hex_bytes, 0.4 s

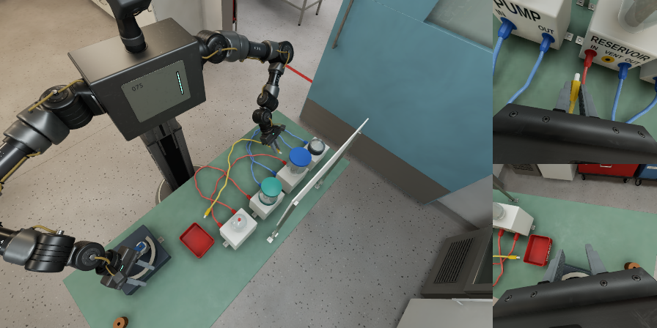R -284 851 57, 55 81 -18, -31 0 -95, 40. L 218 1005 674, 46 81 -35, -61 0 -79, 16. Base. Camera 1077, 5 87 50, 100 -6 0

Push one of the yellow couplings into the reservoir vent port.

800800800800800800A3E8B5A379A977F7D68CEFFF800800800
